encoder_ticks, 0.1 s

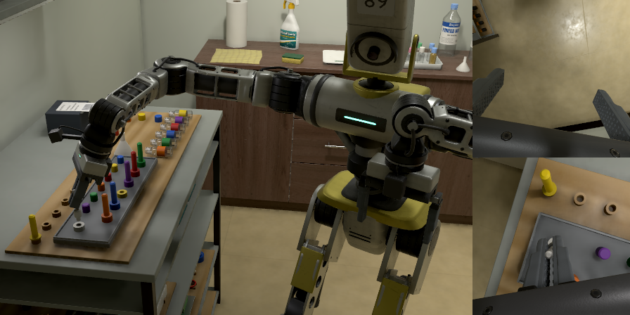R joints 103 67 -103 84 -105 74 53, 537 -472 970, 35 -23 -91, -55 -84 1, 6. L joints 110 49 -86 116 110 -101 69, 362 179 1061, 0 0 -100, 0 100 0, 110. Torso joints 381. Base. Camera 1214 410 1607, -74 -50 -45, -56 83 1
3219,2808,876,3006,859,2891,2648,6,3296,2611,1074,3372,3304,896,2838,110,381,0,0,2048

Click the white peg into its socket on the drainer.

3209,2807,874,3003,856,2879,2650,0,3296,2611,1074,3372,3304,896,2838,110,381,0,0,2048
